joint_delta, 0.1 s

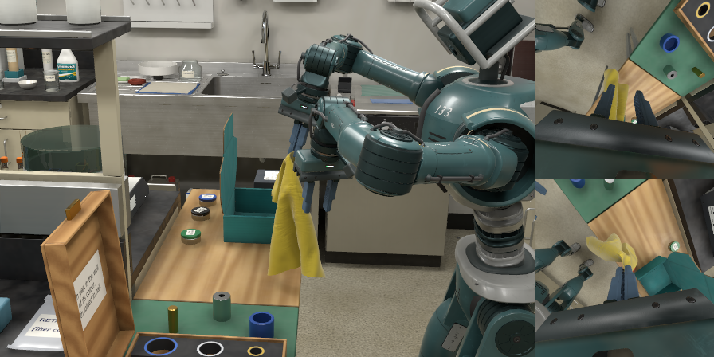R joints 109 26 -87 109 95 -92 12, 423 -46 309, 25 2 -97, 92 -33 23, 2. L joints 106 50 -95 128 98 -77 12, 366 124 247, 13 -19 -97, 91 40 4, 35. Torso joints 472. Base. Camera 339 1445 760, 9 -94 -33, -100 -10 1

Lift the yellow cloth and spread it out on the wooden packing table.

R508465500399491491565498 L484530491542421543654500 B500500500
